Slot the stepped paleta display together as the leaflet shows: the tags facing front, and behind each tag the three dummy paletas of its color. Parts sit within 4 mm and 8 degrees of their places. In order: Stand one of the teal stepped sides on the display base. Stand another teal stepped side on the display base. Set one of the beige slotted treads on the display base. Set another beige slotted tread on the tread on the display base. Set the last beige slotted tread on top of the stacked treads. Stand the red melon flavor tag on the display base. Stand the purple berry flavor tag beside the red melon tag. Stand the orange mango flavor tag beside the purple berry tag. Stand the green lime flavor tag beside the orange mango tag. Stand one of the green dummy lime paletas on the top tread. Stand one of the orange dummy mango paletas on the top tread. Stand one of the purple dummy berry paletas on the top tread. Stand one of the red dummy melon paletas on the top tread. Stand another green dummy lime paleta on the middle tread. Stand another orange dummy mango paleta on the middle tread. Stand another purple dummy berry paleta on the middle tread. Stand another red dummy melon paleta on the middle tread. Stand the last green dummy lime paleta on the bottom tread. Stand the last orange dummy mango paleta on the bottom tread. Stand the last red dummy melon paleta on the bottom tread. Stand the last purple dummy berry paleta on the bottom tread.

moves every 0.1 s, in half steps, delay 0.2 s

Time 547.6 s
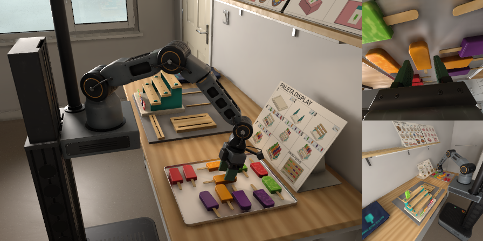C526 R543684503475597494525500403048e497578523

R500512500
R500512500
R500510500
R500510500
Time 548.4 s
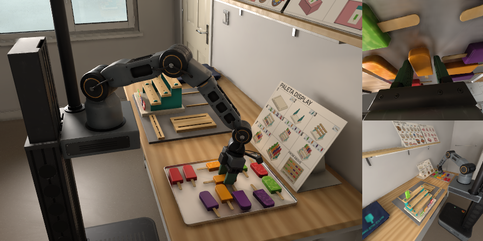C526 R543689503475597493525499403048e498581522

R500500500500500500460
R500500500500500500460
R500500500500500500460
R498500500500500500460
R500500500500500500490
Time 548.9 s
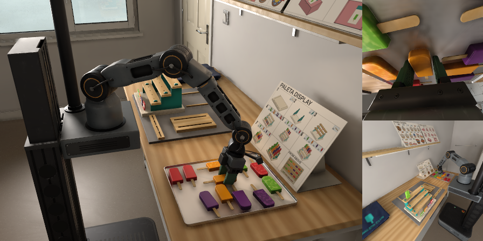C526 R543689503475597493525499403041e498581522

R500500500500500500490
R500500500500500500490
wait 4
R500476500
R500454502500500498500
R498444510503500496500
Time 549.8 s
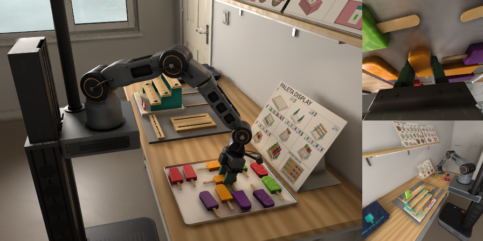C526 R543689503475597493525499403039e498581522

R493444523504500493500
R486444546507500487500
R478448569510498484500
R472456586512498482500
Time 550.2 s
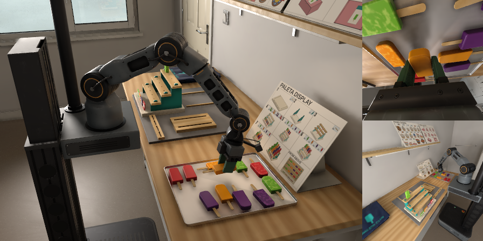C526 R542677507480598495525500403039e494571524

R470464596514498482500
R469468598512496482500
R469468598510496480500
R469468598511496478500
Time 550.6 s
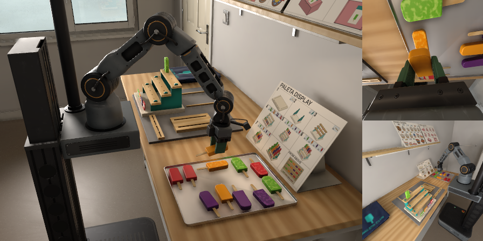C526 R535668526494600503527505404039e485556532

R470468596509494477500
R469468598507492477500
R469470598507492477500
R469468598507490477500
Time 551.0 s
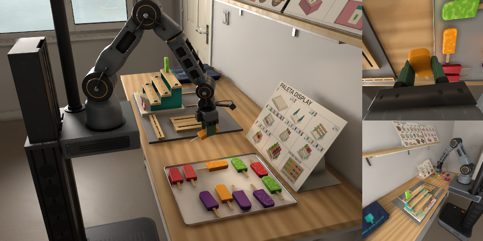C526 R528661548511599510532506405039e474545542

R470468596505490477500
R469468598505488475500
R469466600506486473500
R469466600508486473500
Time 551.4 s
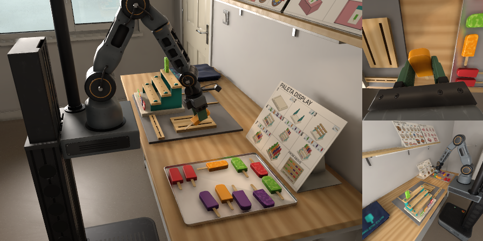C526 R521654570528595515540503408039e463538550

R471464600507486475500
R471464602507486475500
R470464604508486473500
R470462604508486473500
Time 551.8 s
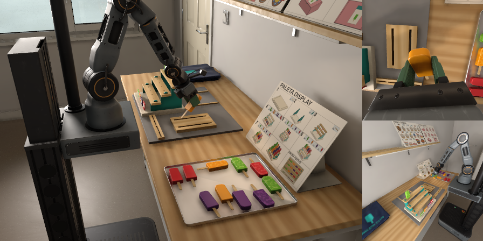C526 R514647591544587523549498413039e452534556

R468464604509488475500
R468464604509490475500
R469464602509490475500
R469464602511492476500
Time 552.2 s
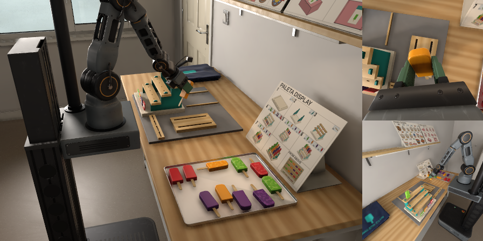C526 R507640613558575532556493417039e445533561

R467464601511496478500
R467466599511498478500
R467466597513500478500
R467466597514504480500
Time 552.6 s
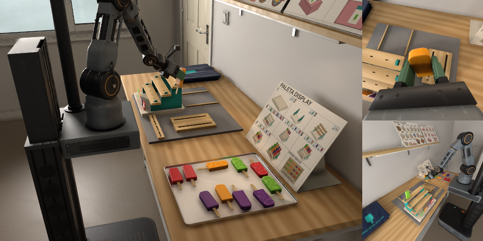C526 R500632636569561540557489419039e441535568

R468466595514508480500
R468466595514510480500
R468466595516510483500
R468470595517514485500
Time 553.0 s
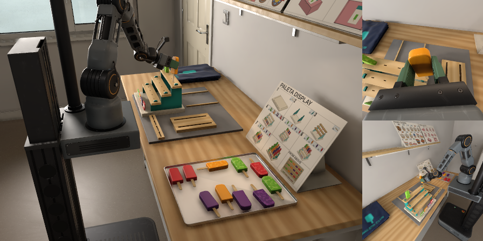C526 R493624657579545542552489415039e438539579

R468476595519518488500
R472488594519520490500
R478500585516520491500
R488520567513518495500
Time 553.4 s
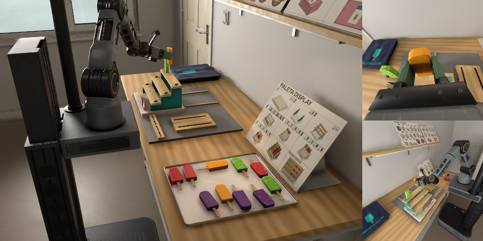C526 R486618678588532536539496408039e434548593

R498534549509514498500
R506538530502508498500
R507534514
R505520503
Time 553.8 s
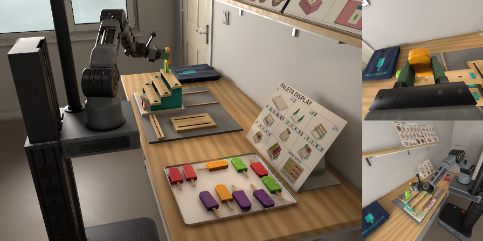C526 R484623692593526527527502404039e432563607

R502506498500500500500
hold
hold
hold
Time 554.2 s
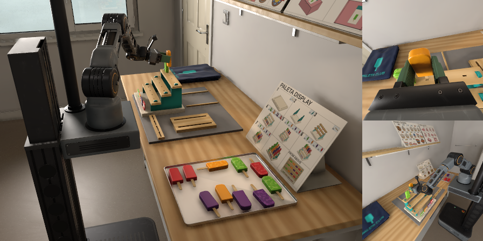C526 R484627693593526526526502404039e432568610

R500502500
R500504500
R500506500
R500506498500502500500
R500506498
R500506500
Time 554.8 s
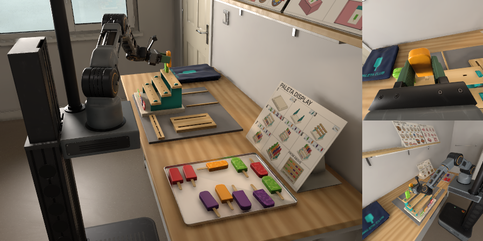C526 R484628693593526526526502404039e432568610

R500504500
R500504500
R500508500
R500510500
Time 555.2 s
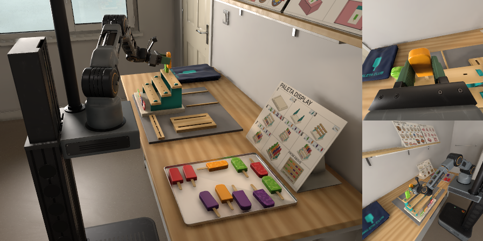C526 R484629693593526525526502403039e432569611

R500510498
R500508498
R500506500
hold
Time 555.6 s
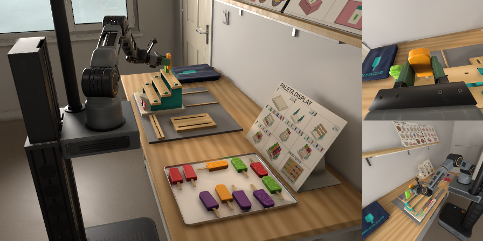C526 R484631693593526525526502403039e432570611

hold
hold
hold
R500510498
R500524498
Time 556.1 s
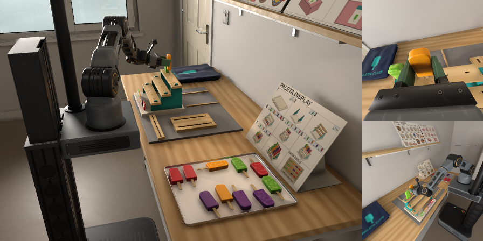C526 R484632693593526525526502403039e432571612

R500532500
R500530500
R498524500
R498518498500500500510
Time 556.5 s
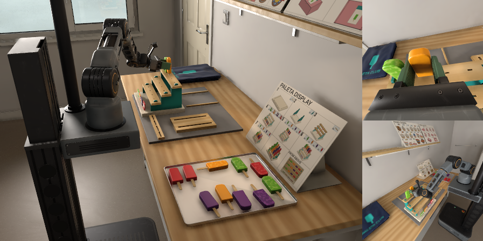C526 R484637693593526525526502403039e432573613

R500508500500500500509
R500502500
hold
hold
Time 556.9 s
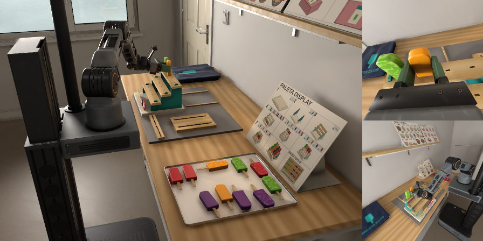C526 R484640693593526525526502403039e432576614

hold
R496498497
R477492493
R457486489
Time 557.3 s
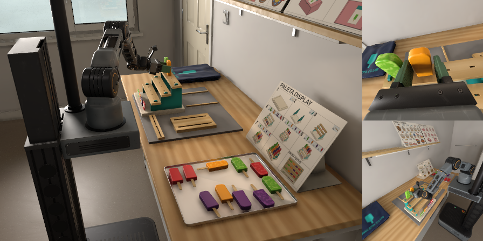C526 R484641693593526525526502403048e432576614

R450486484498498500500
R459490481494498501500
R477496473484496501500
R494502458471494502500
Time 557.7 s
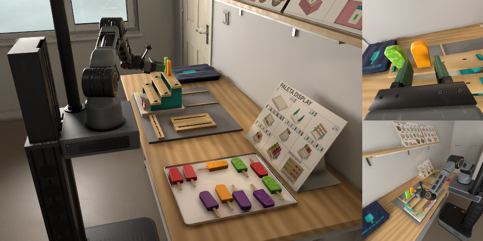C526 R475638690593526526527501404048e429572613

R509510438458494504500
R519514420446494505500
R523518407437492507500
R528520395432490510500
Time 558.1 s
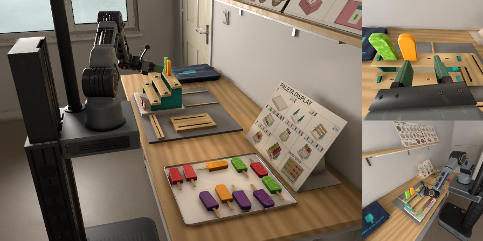C526 R475639679591534522531477408048e428565609

R529520388430490512500
R529522379429488516500
R528522377430488520500
R528522373432488523500
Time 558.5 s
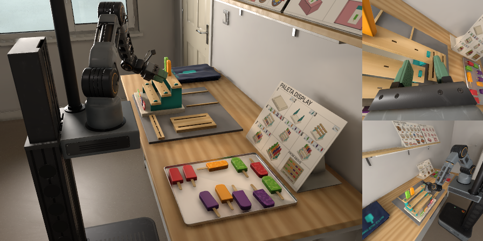C526 R481644656587549508541437434048e432555601

R532524368433488529500
R533526362436488534500
R531526359441488537500
R530526357444490542500
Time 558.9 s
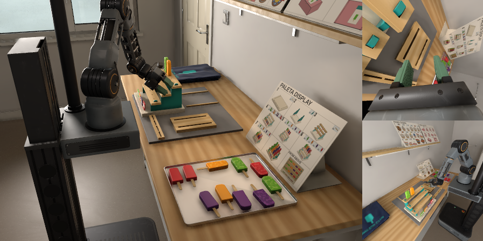C526 R488649627576563488560423477048e438547592

R530526355451494547500
R530524355459498549500
R529524353467500550500
R526526354477502550500
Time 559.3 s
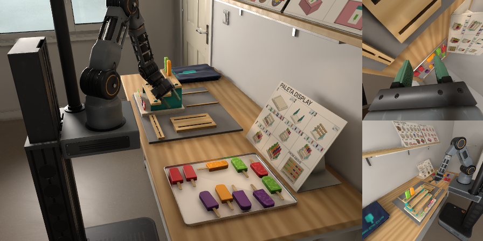C526 R494655596556576466582444509048e447543582

R527526359488506549500
R527526363497508546500
R528526363504510542500
R530524363511510535500
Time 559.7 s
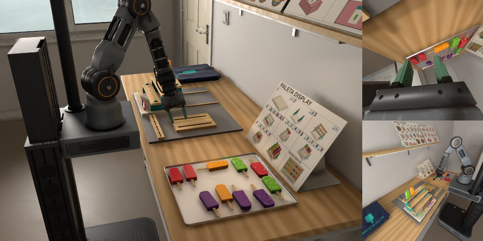C526 R501661564525585453597479514048e460541570

R532524366517506528500
R532526364520504523500
R536526365520500514500
R539526363519494508500
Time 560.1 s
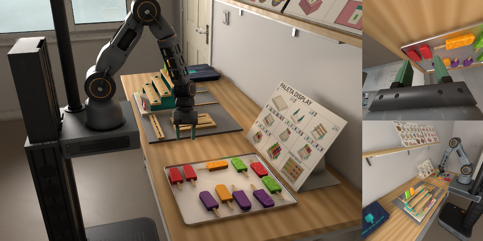C526 R507667534501592461600503508048e472544551

R538524365516488501500
R541524363513482497500
R540524365508478491500
R539524369504476491500
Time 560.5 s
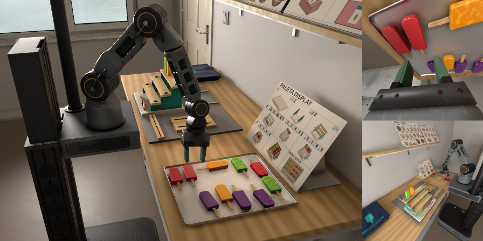C526 R515672504498596473599507515048e478549530

R533524388500478492500
R527524412498480491500
R518528441499486496500
R511528468500492500500
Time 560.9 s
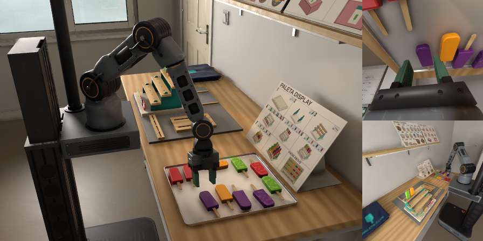C526 R523677478507597476595501532048e480557514

R507518487
hold
hold
hold
